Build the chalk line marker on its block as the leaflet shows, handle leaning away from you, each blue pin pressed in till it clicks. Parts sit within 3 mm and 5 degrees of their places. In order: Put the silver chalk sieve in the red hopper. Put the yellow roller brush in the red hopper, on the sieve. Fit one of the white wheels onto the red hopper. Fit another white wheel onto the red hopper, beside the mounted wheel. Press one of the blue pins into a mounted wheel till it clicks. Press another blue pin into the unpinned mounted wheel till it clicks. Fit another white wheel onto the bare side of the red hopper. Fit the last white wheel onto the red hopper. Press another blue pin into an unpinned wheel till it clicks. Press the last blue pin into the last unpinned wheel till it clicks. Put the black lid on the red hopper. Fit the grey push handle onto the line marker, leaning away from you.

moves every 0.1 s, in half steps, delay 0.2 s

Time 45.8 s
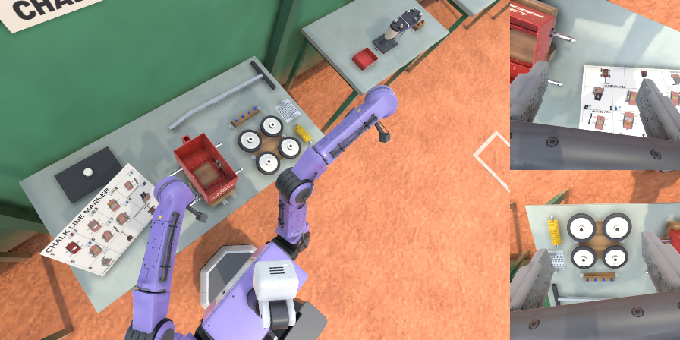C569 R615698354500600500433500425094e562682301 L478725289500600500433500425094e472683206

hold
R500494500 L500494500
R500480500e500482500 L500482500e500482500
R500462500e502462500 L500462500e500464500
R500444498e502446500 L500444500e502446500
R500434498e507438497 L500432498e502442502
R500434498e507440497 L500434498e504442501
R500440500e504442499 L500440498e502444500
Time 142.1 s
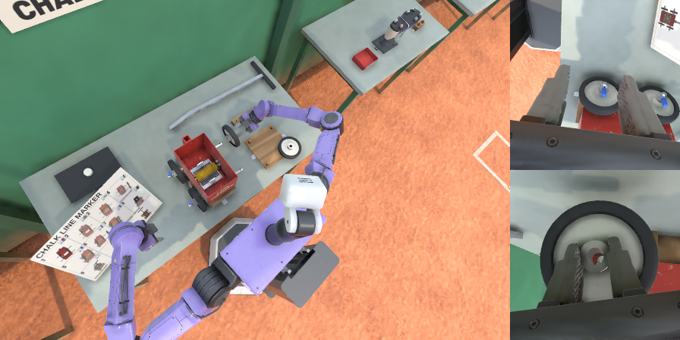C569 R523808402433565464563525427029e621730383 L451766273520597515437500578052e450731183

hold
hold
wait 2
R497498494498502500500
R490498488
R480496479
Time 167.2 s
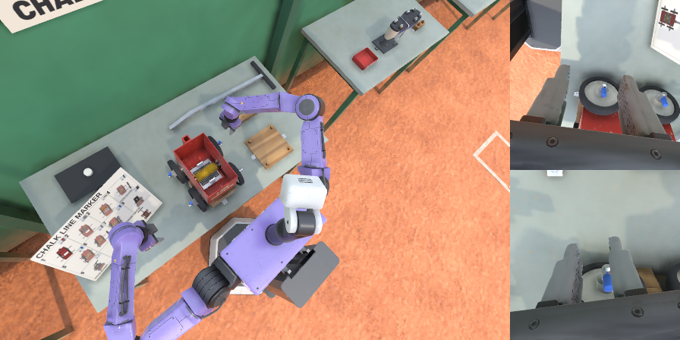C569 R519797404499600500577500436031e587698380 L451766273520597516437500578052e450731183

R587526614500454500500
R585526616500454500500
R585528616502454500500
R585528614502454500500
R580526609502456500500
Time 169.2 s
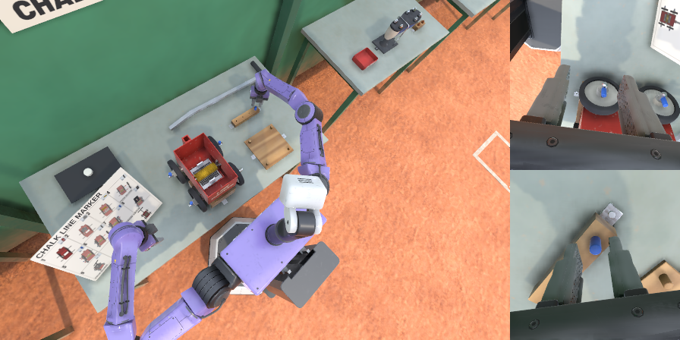C569 R554813452500600500600500498031e593722387 L451766273520597516437500578052e450731183

R500522500
R500510500
hold
hold
hold
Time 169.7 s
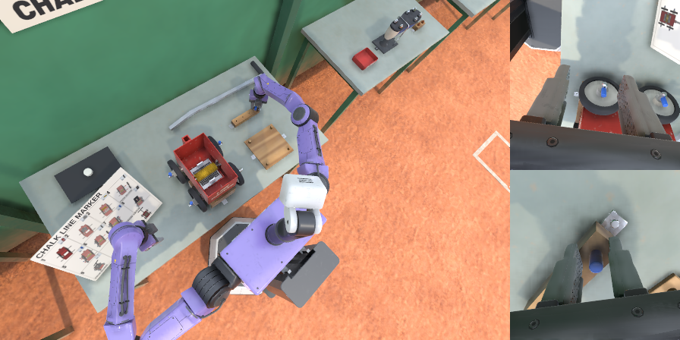C569 R554820453500600500600500498031e591727387 L451766273520597516437500578052e450731183

R500500500500500500470
hold
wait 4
R500494500
R500484500
R499466496
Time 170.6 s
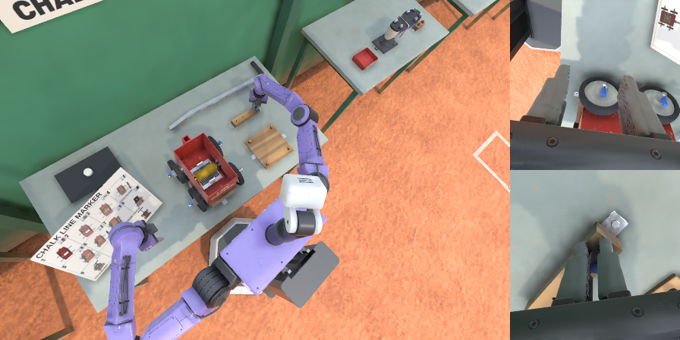C569 R554820453500600500600500498012e591727387 L451766273520597515437500578052e450731183

R498446490500502500500
R494434471500506500500
R489434441500514500500e547422489
R485442407500524500500
R479452380500530500500
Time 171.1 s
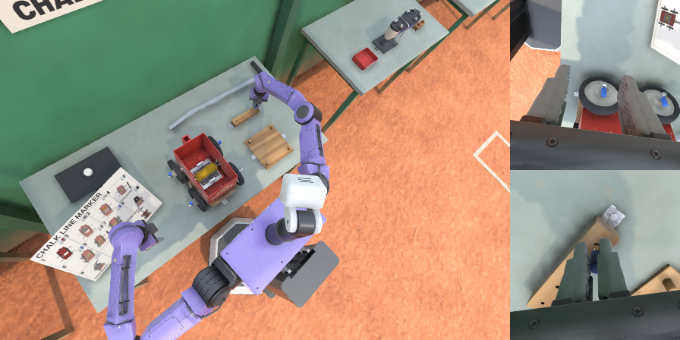C569 R554813451500600500600500497012e594722387 L451766273520597515437500578052e450731183

R478460362498536500500
R477464354498538500500
R476464350498538498500
R474464348498538498500
R474466348498538498500
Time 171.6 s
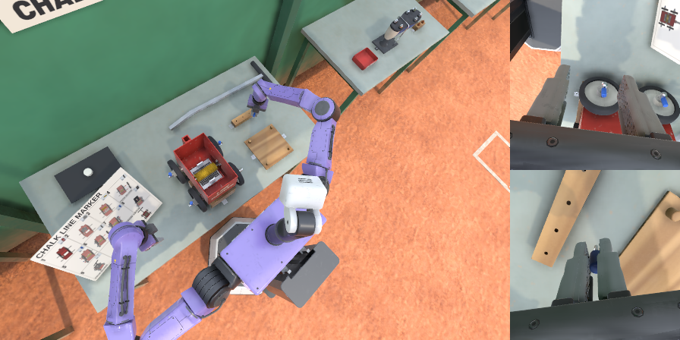C569 R550803430500600501597501477012e606706383 L451766273520597515437500578052e450731183

R474468348498540500500
R474470350498540500500
R474474348498540500500
R472478349498538498500e485464485
R469484347498538498500e471464489
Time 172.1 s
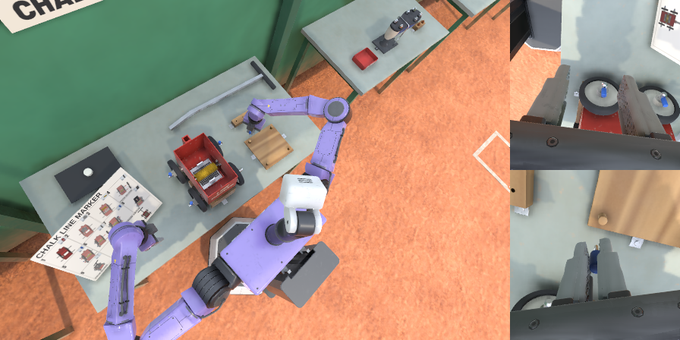C569 R544797400500600501588501453012e613698378 L451766273520597515437500578052e450731183

R468492349498538498500e454466492
R466500352498538500500
R469508367498534500500
R473512391498528500500
R480512424498520500500
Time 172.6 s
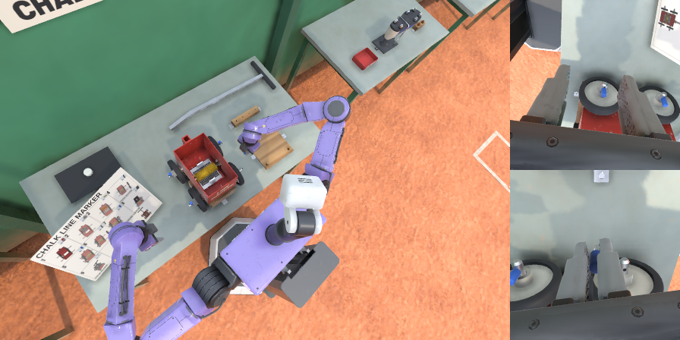C569 R538793371501600501573500431012e607691376 L451766273519597515437500578052e450731183

R488508456
hold
hold
hold
hold
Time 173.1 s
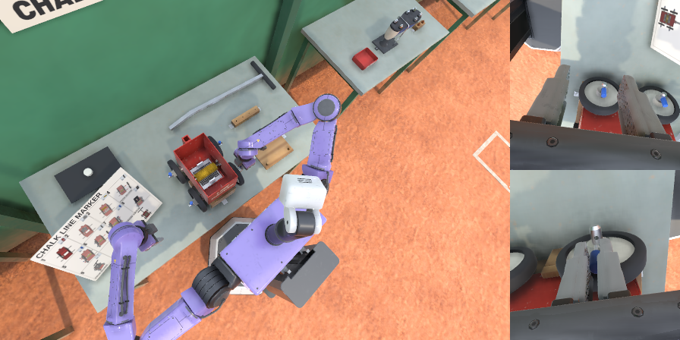C569 R534795356500600500563500422012e598689376 L451766273520597515437500578052e450731183

R500506502
R500514502
R503524504
R503532504
R502538502
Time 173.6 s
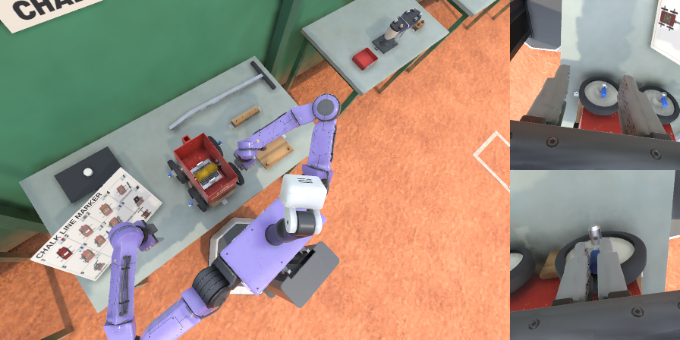C569 R534796356500600500563500422013e598690376 L451766273520597516437500578052e450731183

R500542502
R500542500
R500542500
R500538500500500502500
R500532500
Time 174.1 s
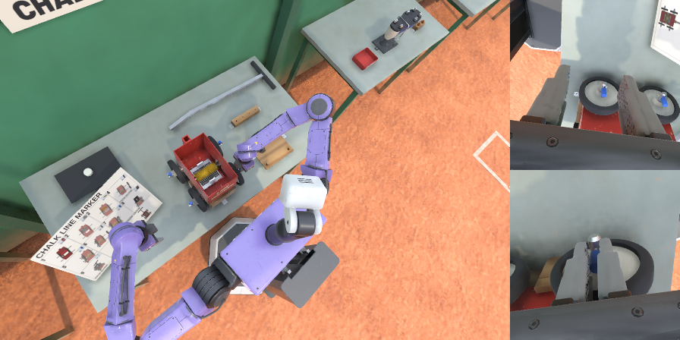C569 R535804356500600500563500422013e594693378 L451766273519597516437500578052e450731183

R500520500
R500508502
R500500502
R500496502
R500494502
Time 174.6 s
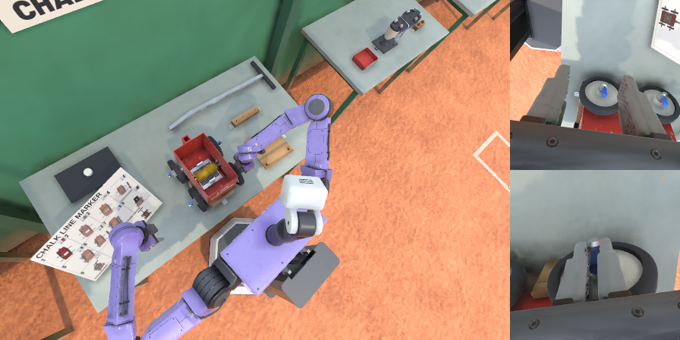C569 R535806356499600500563500422013e592694379 L451766272520597516437500578052e450731183

hold
hold
hold
R500494500502500500518
hold
hold
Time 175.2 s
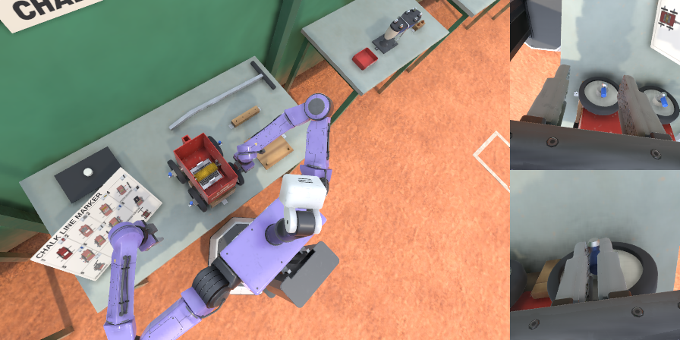C569 R535806356500600499563500422013e593694379 L451766273520597516437500578052e450731183

hold
hold
hold
R500494502
R500484500
R500468500
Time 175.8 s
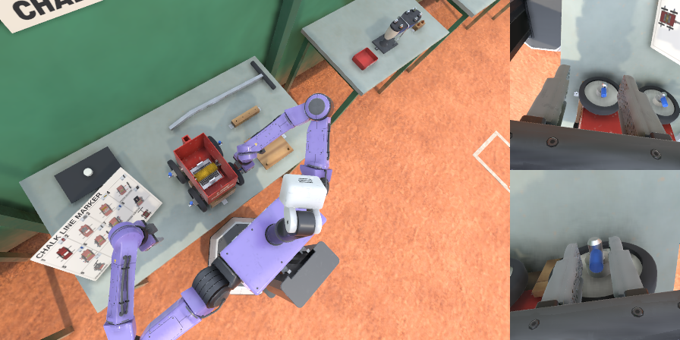C569 R535805356500600500563500422031e593694378 L451766273520597515437500578052e450731183

R502450500
R502442500
R500446500
R500462500
R500480500
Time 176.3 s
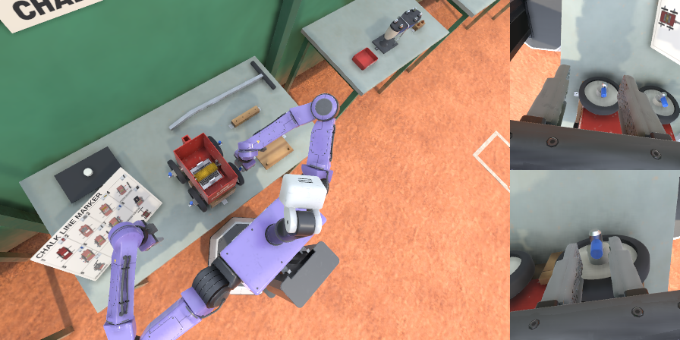C569 R535799356500600500563500422031e597691377 L451766273520597515437500578052e450731183

hold
hold
hold
B504500496
B514500485
B530499467
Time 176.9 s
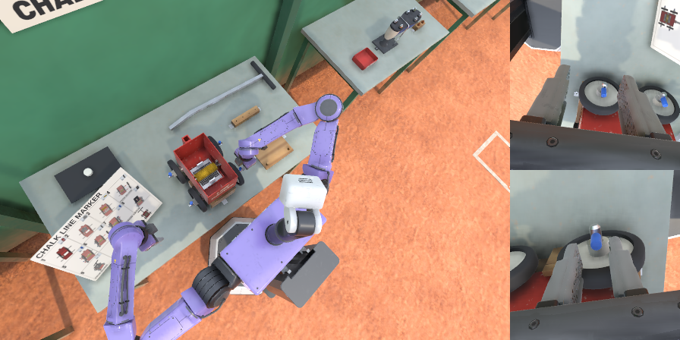C569 R535794356500600500563500422031e600689376 L451766273520597515437500578052e450731183

L495502507 B545498448
R496506511498502498500 L494504513 B556496434
B562496429
R503502504 B563495429
L504498499500502500500 B558496435
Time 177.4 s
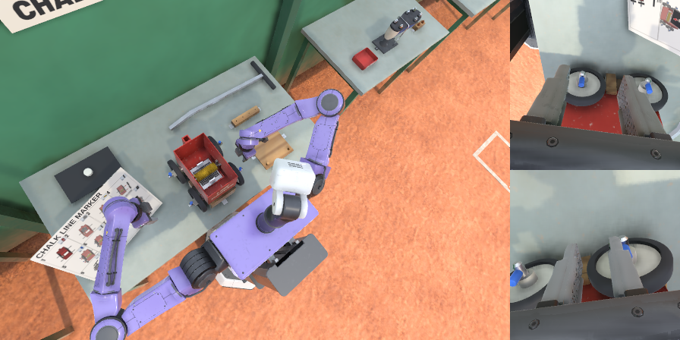C569 R535794370500600500554500416031e602689383 L443766297521597514446500584052e432731208

B549496444
B536497461
B520498479
L502498491
R500496492 L502496487502498500500
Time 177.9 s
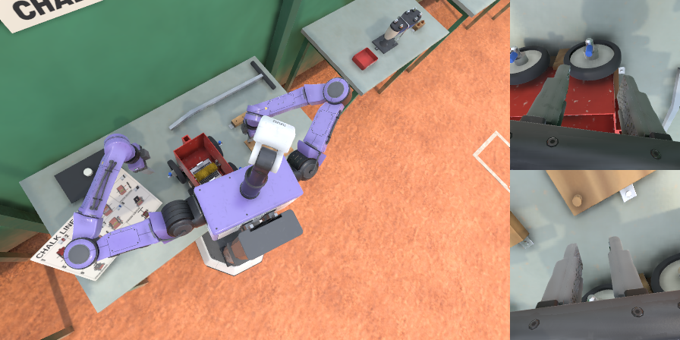C569 R542794395500600499534499406031e610690393 L437766343524597508466501594052e407730257

hold
hold
R499502504500498500500
L499502504
hold
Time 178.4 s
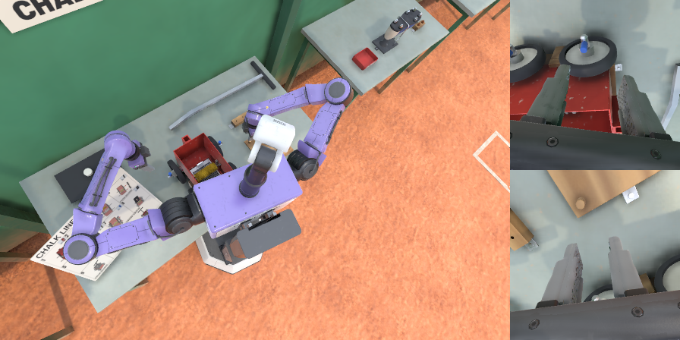C569 R542794395500600500533500406031e610690393 L437766343524597509465500594052e406731259

hold
hold
hold
R501502504500500500520 L498498502500500500508 B500500500
R507502513 L490492500
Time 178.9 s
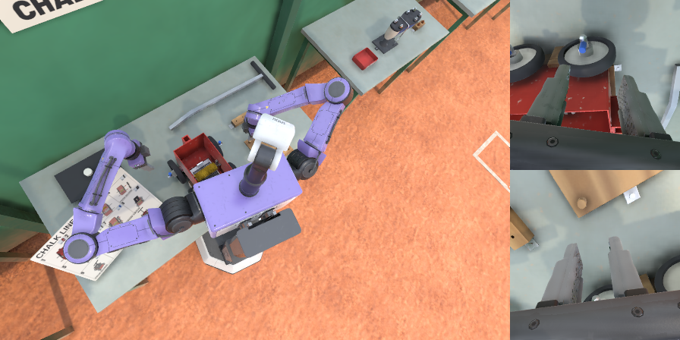C569 R542794395500600500534500406031e610689393 L436766344524597508465500594052e406731259

R515504528 L476480501500498502500
R533508559502500498500 L447466502499494504500
R549512588501500496500 L420454505497490507500
R562516614501502496500 L393452506496490509500
R568518626501502496500 L375458505496488509500
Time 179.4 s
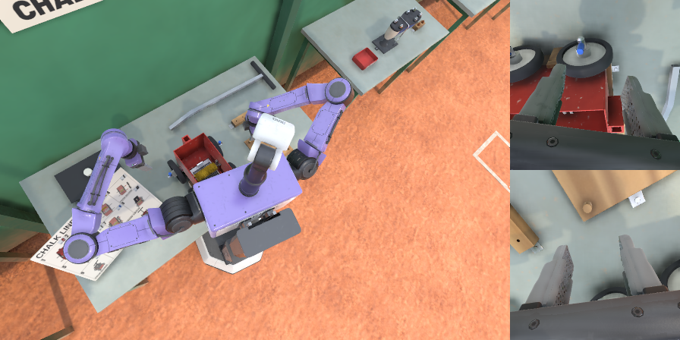C569 R544794399500600500534500406051e612690393 L433764344523597509465500594060e406731259

R571518631503502495500 L363474505496488509500
R574518633503500493500 L356492505496488509500
R574518635503502493500 L354514505496488509500
R574520635503502493500 L356532505496488511500
R575520637503502493500 L362552504494486511500
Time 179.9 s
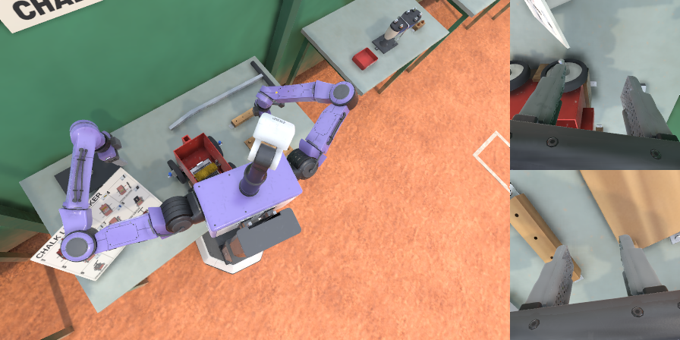C569 R557798423503600501534500406051e618695393 L410757345518598508457501590060e406727261

R574520635 L369566504494486511500e492482524
R574518635503500493500 L374580503494486511500e493484528
R572518635 L383592504496488511500e492482534
R569516631503500495500 L392604502496488511500e493482536
R566516622503502495500 L401612502496488511500e492486542
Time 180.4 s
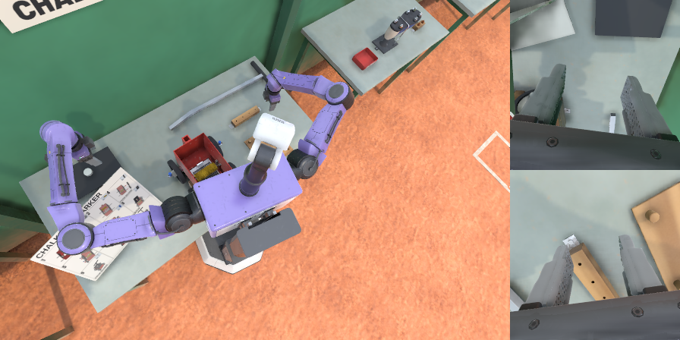C569 R572802449507600501533499406051e617701397 L383766346511599505449501586060e404722265

R551512598 L411620501494488511500
R538510570 L421626501494488511500
R520506541 L433628500496488511500
L443620499496490509500
L457598498498492509500
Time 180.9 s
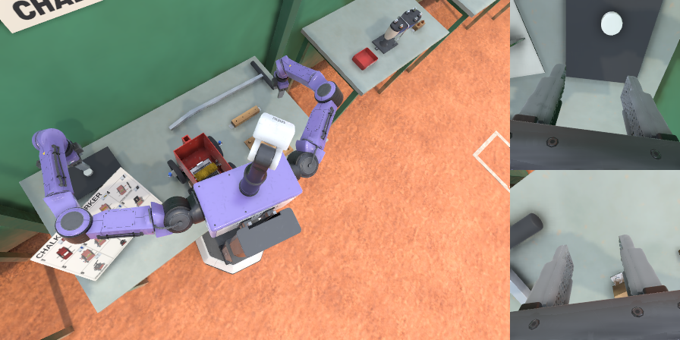C569 R584805471510600502532499405051e610710403 L364787347505600502442502582060e403719274

R500498502502500500500 L471570499497494507500
L484542499
hold
R500500500
L500502500
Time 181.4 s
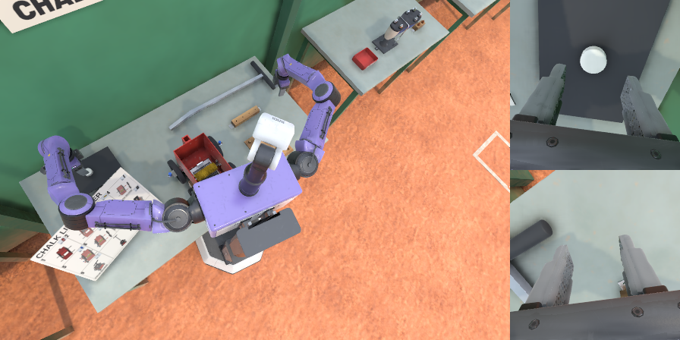C569 R585805474510599503532500405051e609711404 L355806347501600499438501578060e402720284

hold
hold
L502510500
L502524500502500500500
L504548499
L506568499
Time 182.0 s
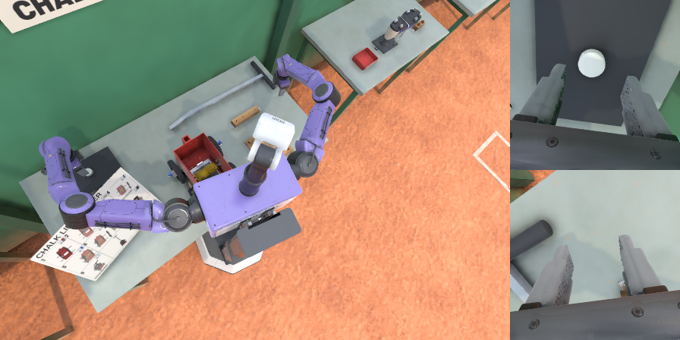C569 R585805474510599503532500405051e609711404 L355807347500600500437500578060e402721285

L506578499
L506574497
L504558497
L502538498
L500520500
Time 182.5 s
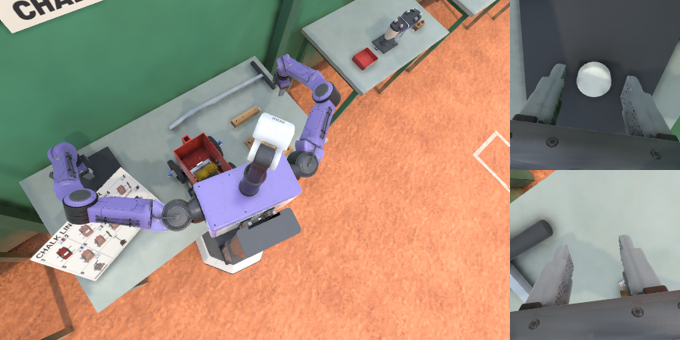C569 R585805474510599503532500405051e609711404 L356820347501600500438500578060e402724289

hold
hold
L500500500
L500500500500500500460
L500500500500500500460
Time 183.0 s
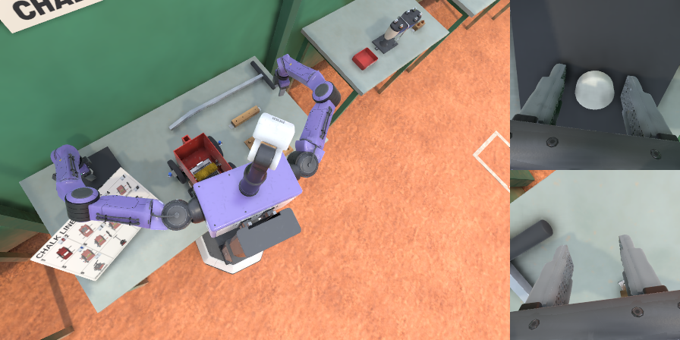C569 R585805474510599503532500405051e609711404 L356824346500600500437500578060e402726291

L500500500500500500460
L500500500500500500490
L500500500500500500490
L500500500500500500490
L500498500
L500490500
L500476500
L500446500e499488472
L502416500
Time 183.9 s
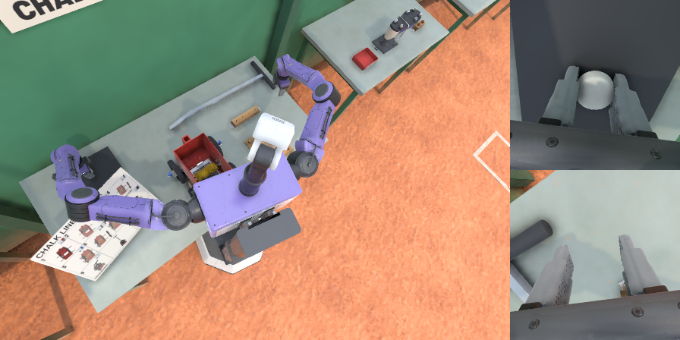C569 R585805474510599503532500405051e609711404 L356824346500600500438500578035e402726291

L502382500
L502362500
L500350500
L500346498
L500344498
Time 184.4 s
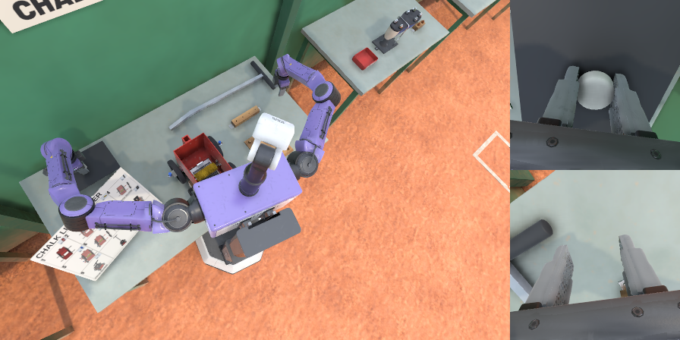C569 R585805474510599503532500405051e609711404 L356805346500600501437500578035e402721283

L500344500
L502342500
L502342500e506468499
L502344500e509462504
L500350500
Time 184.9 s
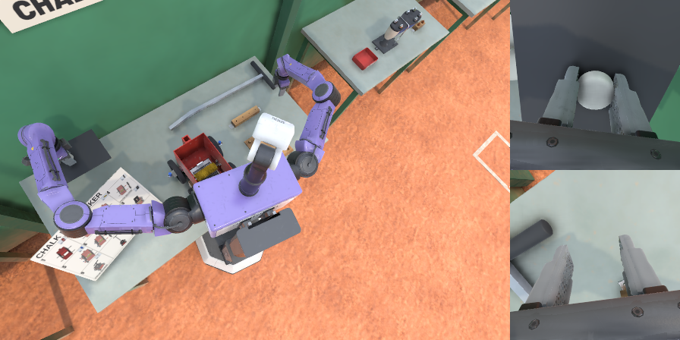C569 R585805474510599503532500405051e609711404 L356775346500600501437500578035e403715277

L500372500
L500398500
L502436500
hold
hold
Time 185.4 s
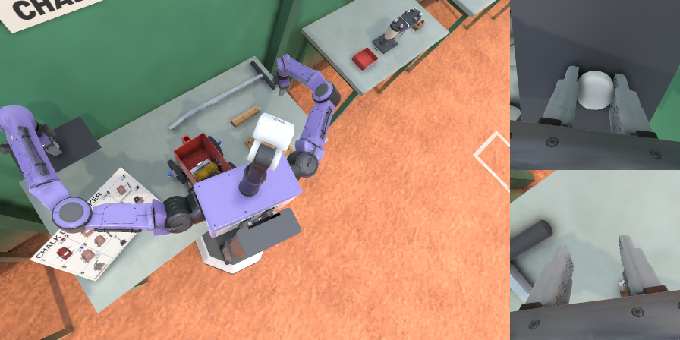C569 R585805474510599503532500405051e609711404 L356749346500600500437500578035e405707279

L500496500
hold
hold
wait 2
L502498500
hold
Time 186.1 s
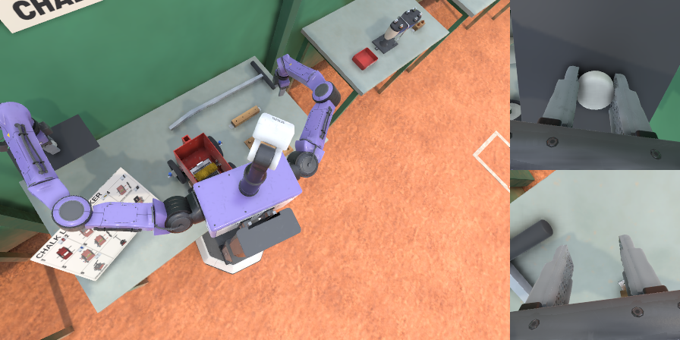C569 R585805474510599503532500405051e609711404 L356747346500600500438500578035e405705280

L502496500
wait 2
B500500504
B500500516
B499500535
R496498499 L499500496 B499500553
L497500493 B499500565
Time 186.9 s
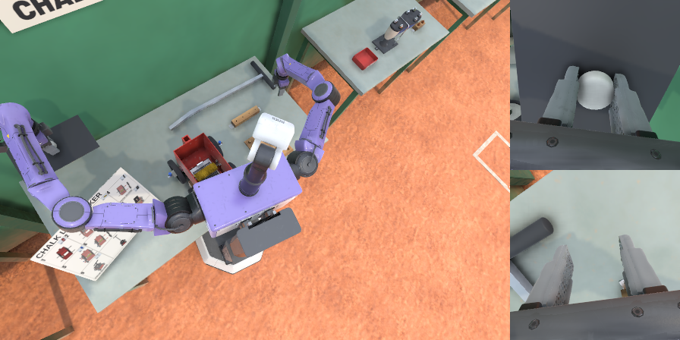C569 R583805475510599503533500406051e608711405 L356746344500600500437500577035e406705278

R493496497 B499500571
L499498496 B499500572
B499500567
B500500556
B500500540
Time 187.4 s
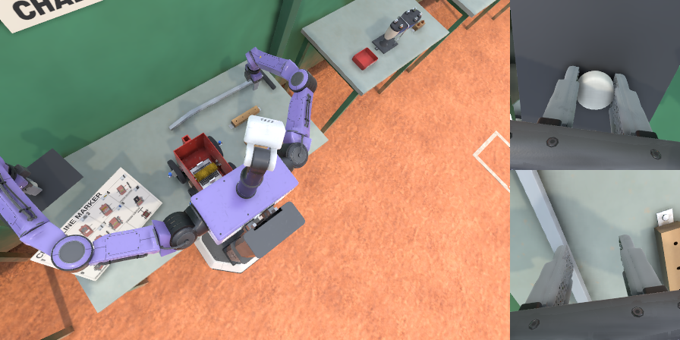C569 R543805479509599505553500415051e582711417 L349747303501600501421500562035e413705249

R504502501 B500500522
R505502503 L501498506
R509502502500500500500 L503496507
hold
hold
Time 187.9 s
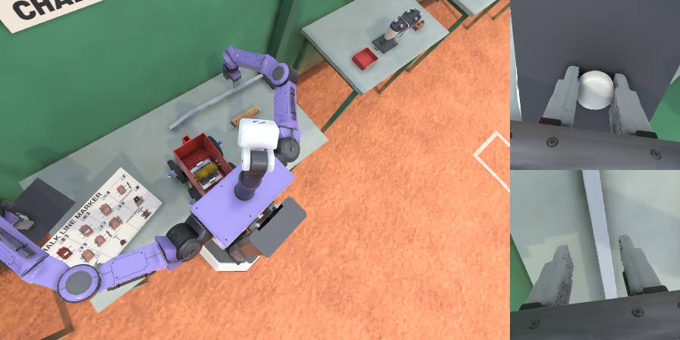C569 R520805479509599507563500422051e567711421 L350747279500600501414500551035e420705234

hold
L502498500
L514498508500496500500
L532500516500492500500
L561500533500482500500
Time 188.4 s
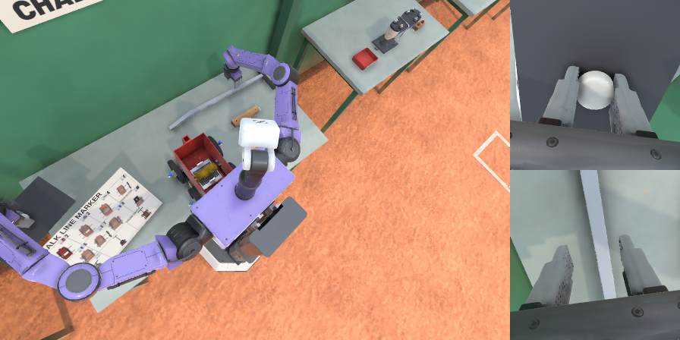C569 R521805479509599507563500422051e567711421 L350747280500600500414500552035e419705235

L588500548500476500500
L613500562500468500500
L629498569500464498500e512518467
L636496574500462498500e506524477
L636494574500462498500e499526486
